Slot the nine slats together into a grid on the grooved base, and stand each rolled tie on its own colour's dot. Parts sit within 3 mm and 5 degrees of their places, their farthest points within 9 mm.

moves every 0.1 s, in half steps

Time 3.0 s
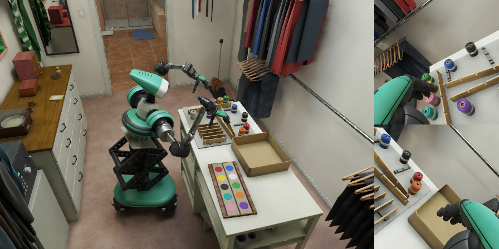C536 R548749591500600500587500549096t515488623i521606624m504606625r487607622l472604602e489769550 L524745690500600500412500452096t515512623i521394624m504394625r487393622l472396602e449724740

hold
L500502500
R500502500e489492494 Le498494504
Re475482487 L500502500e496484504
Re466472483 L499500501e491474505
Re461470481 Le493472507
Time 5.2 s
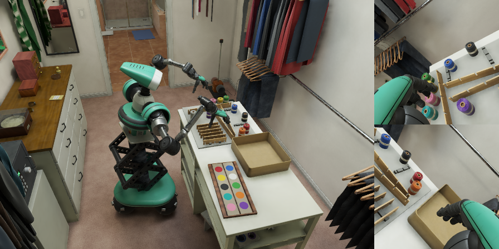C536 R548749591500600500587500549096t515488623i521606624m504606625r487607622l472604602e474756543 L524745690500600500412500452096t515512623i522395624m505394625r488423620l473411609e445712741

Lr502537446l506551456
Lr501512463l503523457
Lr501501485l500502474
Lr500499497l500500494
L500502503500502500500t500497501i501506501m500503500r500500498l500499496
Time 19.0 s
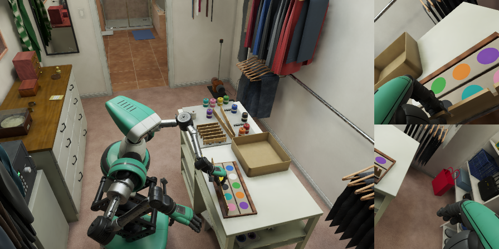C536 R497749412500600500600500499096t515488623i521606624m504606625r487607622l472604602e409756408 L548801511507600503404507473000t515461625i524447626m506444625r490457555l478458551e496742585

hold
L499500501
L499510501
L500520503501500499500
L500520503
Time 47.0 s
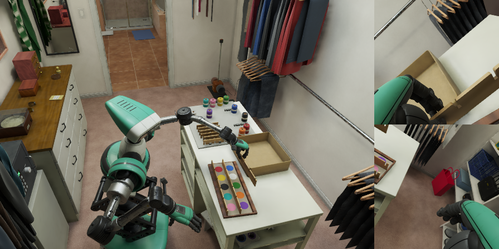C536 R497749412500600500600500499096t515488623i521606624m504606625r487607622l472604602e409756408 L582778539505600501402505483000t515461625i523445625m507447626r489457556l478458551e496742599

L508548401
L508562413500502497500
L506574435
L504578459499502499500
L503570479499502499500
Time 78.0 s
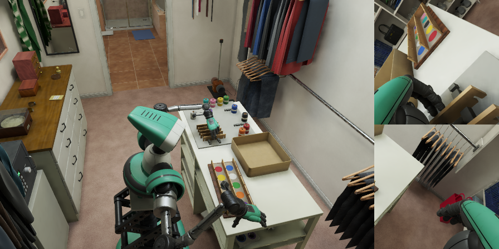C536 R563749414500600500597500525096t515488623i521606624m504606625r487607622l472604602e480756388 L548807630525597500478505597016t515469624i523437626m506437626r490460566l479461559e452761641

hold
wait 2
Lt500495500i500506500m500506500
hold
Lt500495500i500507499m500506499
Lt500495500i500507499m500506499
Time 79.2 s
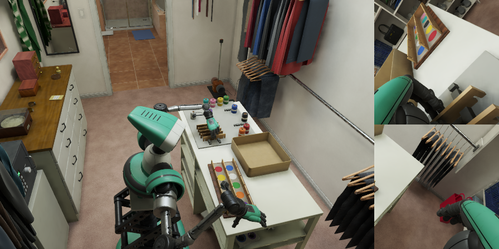C536 R563749414500600500597500525096t515488623i521606624m504606625r487607622l472604602e480756388 L548808630525597500478505597002t515463624i523446626m507446625r490460565l478461559e452761641

Lt501485495m499506497r500500497l501499497
L499490499i498508497m499507496r500500497l501499497
L499474499r500500497
L500448497r500500497l500500498
L502422490r500500497l500500498
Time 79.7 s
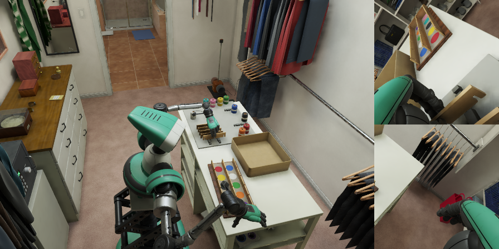C536 R563749414500600500597500525096t515488623i521606624m504606625r487607622l472604602e480756388 L548803629525597500478506597000t515462624i524446626m506446625r490460560l479460555e452760641

L504406475
L507404454m500506497r500499498l500499498e513478499
L509414433500502500500
L512430414
L514450402r500499499l500499499
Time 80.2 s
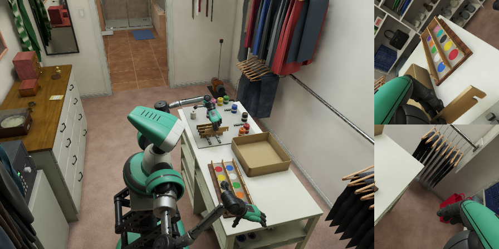C536 R563749414500600500597500525096t515488623i521606624m504606625r487607622l472604602e480756388 L550780616525597500479505598000t515462624i524446625m506446625r490459558l478459552e456756641

L514466393500502500500
L515478390e530492495
L515488388r499499499e536492492
L515494388e542492490
L516498386499502499500
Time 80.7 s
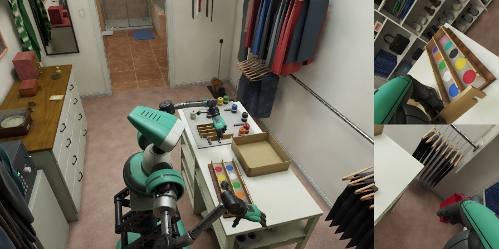C536 R563749414500600500597500525096t515488623i521606624m504606625r487607622l472604602e480756388 L553775588525597500480505598000t515462624i524446625m506446625r490458556l478458551e465754639

L515500388
L515500388499502499500
L515498388e564492472
L515498388500502500500e565486468
L515498388e567486461
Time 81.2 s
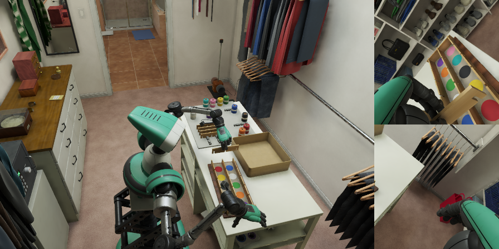C536 R563749414500600500597500525096t515488623i521606624m504606625r487607622l472604602e480756388 L558775558525597500481505598000t515462624i524446625m506446625r490458556l478458551e481752632

L515498388499502499500e568486456
L515500388e565488453
L515502388499502499500e567484443
L516500389
L515502388
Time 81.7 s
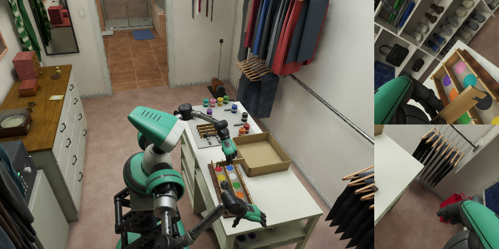C536 R563749414500600500597500525096t515488623i521606624m504606625r487607622l472604602e480756388 L562775529525597500483505598000t515462624i524446625m506446625r490458556l478458551e499748619

L515508388
L516512389499502499500e552488424
L517522393e547492420
L516534397e543500419
L512550411e532514434
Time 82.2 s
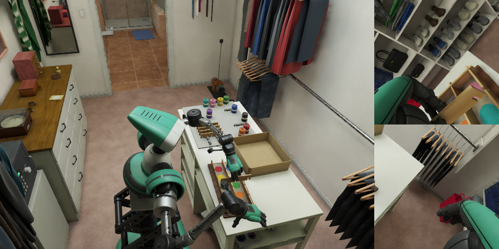C536 R563749414500600500597500525096t515488623i521606624m504606625r487607622l472604602e480756388 L565780500525597499484505599000t515462624i524446625m506446625r490458556l478458551e513746598

L509564438e524524449
L506562465e513524472
L502550487500502500500
L501532499
hold
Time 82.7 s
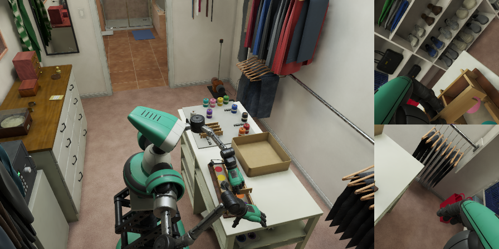C536 R563749414500600500597500525096t515488623i521606624m504606625r487607622l472604602e480756388 L567793491525597499485505599000t515462624i524446625m506446625r490458556l478458551e516751591

L499504501499500499500
L499500501
hold
L501502501
L501510499500500503500
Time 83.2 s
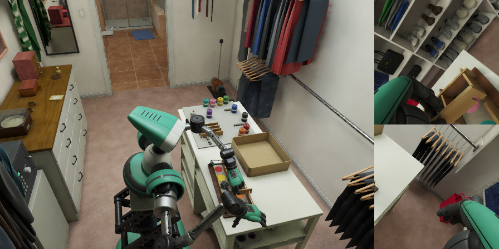C536 R563749414500600500597500525096t515488623i521606624m504606625r487607622l472604602e480756388 L567794491525597498485506599000t515462624i524446625m506446625r490458556l478458551e516752591

L501514499
L500514500
L499512501
L499512501
L500514500
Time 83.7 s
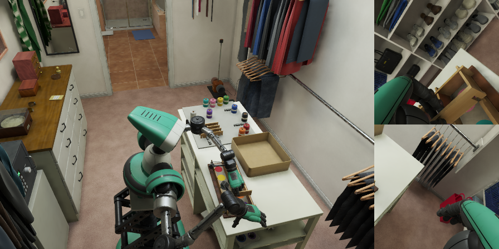C536 R563749414500600500597500525096t515488623i521606624m504606625r487607622l472604602e480756388 L567798491524597498485505599000t515462624i523446625m506446625r490458556l478458551e516754591

L500516500
L500516500
L499514501
L499514501
L500514500
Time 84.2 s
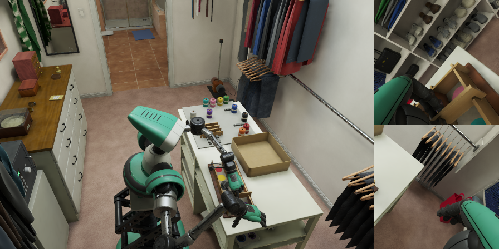C536 R563749414500600500597500525096t515488623i521606624m504606625r487607622l472604602e480756388 L567801491524597498485505599000t515462624i524446626m506446625r490458556l478458551e516756591

L500512500
hold
L497506500
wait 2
L497506500501500501500t501493498i499504499m500503499
Lt501500500i500501500m500501500
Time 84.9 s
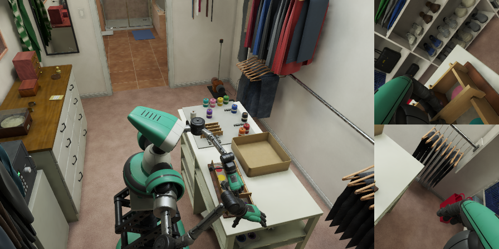C536 R563749414500600500597500525096t515488623i521606624m504606625r487607622l472604602e480756388 L567802491524597499484505599001t514462624i523446626m506446625r490458556l478458551e516756591

Lt500501500i500499500m500499500
Lt500502500i500498500m500498500
Lt500502500i500497500m500497500
Lt500503500i500497500m500496501
Lt501505500i500495500m500494501r500500503l501502502
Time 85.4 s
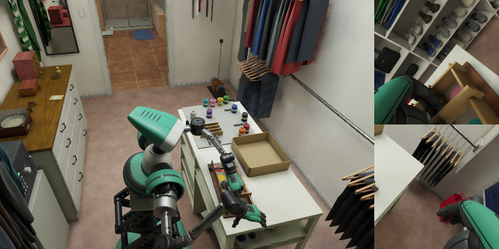C536 R563749414500600500597500525096t515488623i521606624m504606625r487607622l472604602e480756388 L567803491524597499484505599007t514465624i524443626m506445624r490458556l478458551e516756591

Lt501503500m500493502r500501504l500501503
Lt501501500m500492502r501503504l501502505
Lm500492502r500501505l500501504
L500494500r500500504l500500502
L501482501m501494502r500499503l500500502
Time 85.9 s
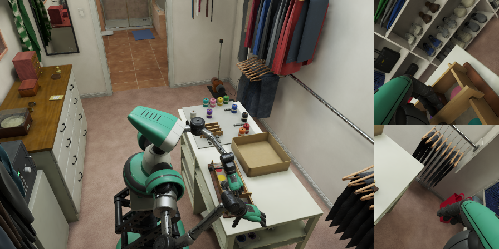C536 R563749414500600500597500525096t515488623i521606624m504606625r487607622l472604602e480756388 L567802491524597499484505599015t515467624i524439626m506436625r490460563l478460557e516756591

L501468501501500504500m501498501r500500502e500480497
L500460503501500507500m500503500r500500502l500500502
L500464506504500513500m500504499
L501480510506500522500r500500501l501500501
L502492511507500526500
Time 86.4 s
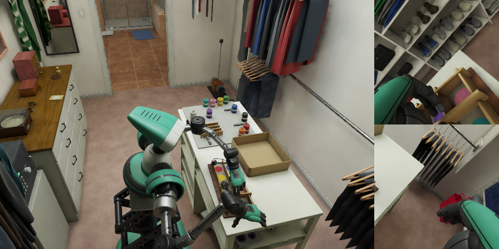C536 R563749414500600500597500525096t515488623i521606624m504606625r487607622l472604602e480756388 L567795493512599502484500599014t515467624i524439626m507438625r490459566l479460559e517753589

L502500511506500524500
L501504507503500519500
L500510506504500510500
L499514501
L500518500
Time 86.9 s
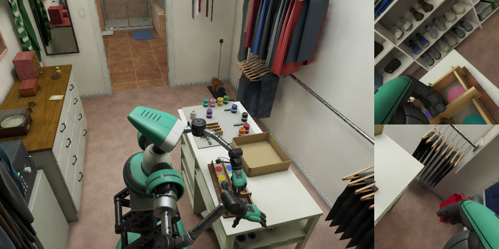C536 R563749414500600500597500525096t515488623i521606624m504606625r487607622l472604602e480756388 L566797494501600505484495599013t515467624i523440626m507439625r490460566l479460559e518754585

L500520500
L499526501
L499526501
L497522503501500501500i501495501
Li502494501
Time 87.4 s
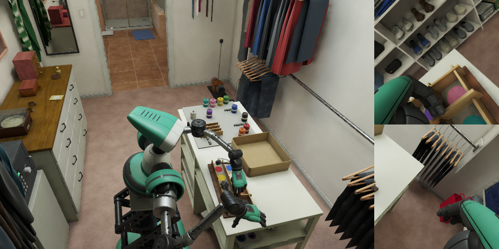C536 R563749414500600500597500525096t515488623i521606624m504606625r487607622l472604602e480756388 L567799494501600503484497599011t515467624i522444624m507439625r490460566l479460559e518756585

Li502492502
hold
L497520503i502491503
L497526503i503491504m499501500
L497530503i503490504
L501520501i501495502
